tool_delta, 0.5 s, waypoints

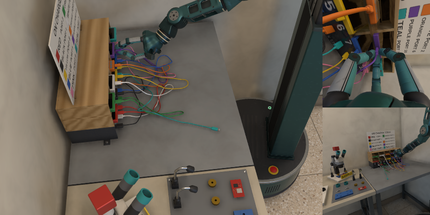R -210 909 1016, -99 14 -3, -13 -77 62, 2, tips 0 -9 153, 13 8 155, -3 2 150. Base. Camera 1058, -5 78 62, 100 6 0

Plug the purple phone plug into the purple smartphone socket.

R500500502500500500499t500502500i498499499m502498499 B500500500
